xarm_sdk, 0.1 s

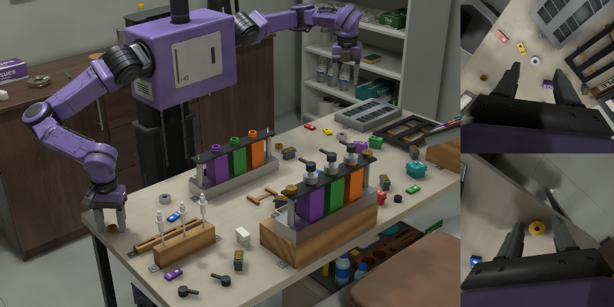R 347 -498 18, 0 0 -100, -75 -66 1, 50. L 399 421 201, 0 0 -100, 84 55 0, 58. Base. Camera 1576 -1066 926, -68 56 -47, 65 76 -5
right.set_servo_cartesian([347.3, -497.8, 17.6, 179.6, 0.0, -48.4])
right.set_gripper_position(451)
left.set_servo_cartesian([399.4, 420.7, 201.0, 179.9, 0.1, 123.0])
left.set_gripper_position(528)
base.move(0.0, 0.0, 0.0)

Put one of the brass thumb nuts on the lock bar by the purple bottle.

right.set_servo_cartesian([347.3, -497.5, 16.6, 179.8, -0.2, -48.4])
left.set_servo_cartesian([399.0, 420.9, 200.6, 179.9, 0.2, 123.0])
